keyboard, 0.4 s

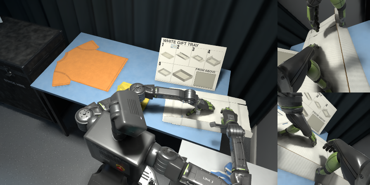R 507 1033 640, 9 94 33, 25 -34 91, 75, tips 12 -1 124, 21 90 125, 4 89 125, -12 90 122, -27 92 108. L 404 1098 717, 0 100 1, -98 0 -20, 96, tips 13 37 105, 18 -132 105, 2 -147 105, -13 -131 104, -31 -125 83. Base. Camera 1892, 1 78 63, 100 -1 0

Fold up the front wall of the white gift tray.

R> f1 w2 x17 thumb 2 4 -1
